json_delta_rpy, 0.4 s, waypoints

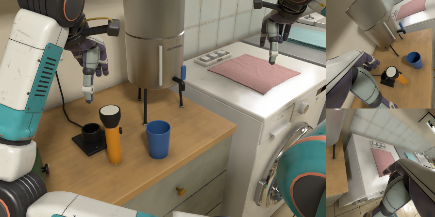R 607 38 291, 0 0 -100, 100 0 0, 65, tips 15 -10 122, 16 103 119, 6 38 91, -9 32 81, -20 34 75. L 373 450 299, 0 0 -100, -100 0 0, 93, tips 15 10 122, 21 -103 119, 4 -105 123, -13 -106 119, -28 -102 98. Camera -166 275 581, 84 5 -53, 6 -100 0

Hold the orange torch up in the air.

{"right": {"position": {"x": -14.9, "y": 32.9, "z": -13.3}, "rotation": {"roll": 7.1, "pitch": -0.7, "yaw": 0.4}, "grip": 0.53, "thumb": {"thumb_x": 0.0, "thumb_y": 12.5, "thumb_z": 0.0}, "index": {"index_x": 0.0, "index_y": -10.9, "index_z": 3.5}, "middle": {"middle_x": 0.2, "middle_y": -1.4, "middle_z": -3.7}, "ring": {"ring_x": 0.8, "ring_y": -0.3, "ring_z": -2.4}, "little": {"little_x": 1.9, "little_y": -1.4, "little_z": -4.9}}, "left": {"position": {"x": 7.4, "y": 0.7, "z": -7.3}, "rotation": {"roll": 0.0, "pitch": 0.0, "yaw": 0.9}, "grip": 0.87, "thumb": {"thumb_x": 0.0, "thumb_y": -8.7, "thumb_z": 0.0}, "index": {"index_x": 0.0, "index_y": 6.4, "index_z": 2.0}, "middle": {"middle_x": 0.0, "middle_y": 7.0, "middle_z": 0.0}, "ring": {"ring_x": 0.0, "ring_y": 8.9, "ring_z": 0.1}, "little": {"little_x": 0.0, "little_y": 6.2, "little_z": 3.6}}}
